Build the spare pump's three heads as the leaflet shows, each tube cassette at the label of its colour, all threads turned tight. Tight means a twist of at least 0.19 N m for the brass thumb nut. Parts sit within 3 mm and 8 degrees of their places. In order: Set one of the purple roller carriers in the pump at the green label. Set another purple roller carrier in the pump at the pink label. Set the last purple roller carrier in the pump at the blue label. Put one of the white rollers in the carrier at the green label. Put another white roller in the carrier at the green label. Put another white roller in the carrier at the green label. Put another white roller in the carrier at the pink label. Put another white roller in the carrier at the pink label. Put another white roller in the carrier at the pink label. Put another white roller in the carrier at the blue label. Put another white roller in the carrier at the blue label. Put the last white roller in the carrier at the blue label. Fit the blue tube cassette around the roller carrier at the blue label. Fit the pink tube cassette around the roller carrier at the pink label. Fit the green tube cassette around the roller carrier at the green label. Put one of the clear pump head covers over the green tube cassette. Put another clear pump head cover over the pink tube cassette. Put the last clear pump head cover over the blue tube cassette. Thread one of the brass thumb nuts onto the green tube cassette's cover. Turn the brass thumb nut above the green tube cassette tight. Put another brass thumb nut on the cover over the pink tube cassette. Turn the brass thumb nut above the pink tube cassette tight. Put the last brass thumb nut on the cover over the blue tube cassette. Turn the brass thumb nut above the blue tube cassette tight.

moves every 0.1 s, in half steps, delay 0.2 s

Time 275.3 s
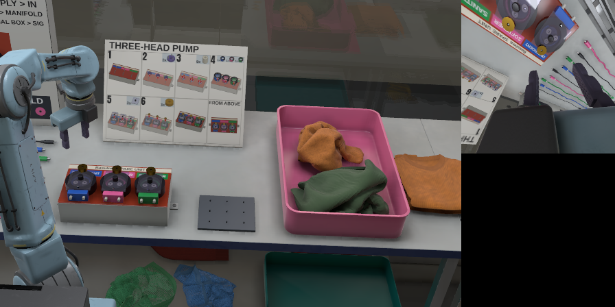C537 R424739576500600501436501423050e404660502

hold
hold
hold
hold
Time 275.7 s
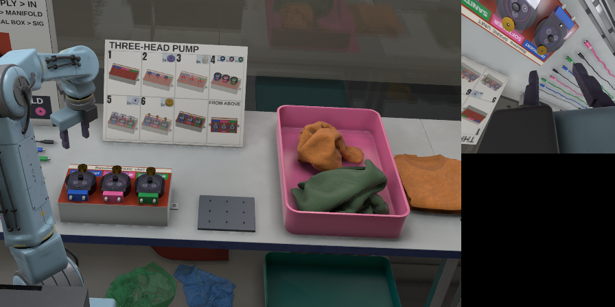C537 R424739576500600501436501423050e404660502

done
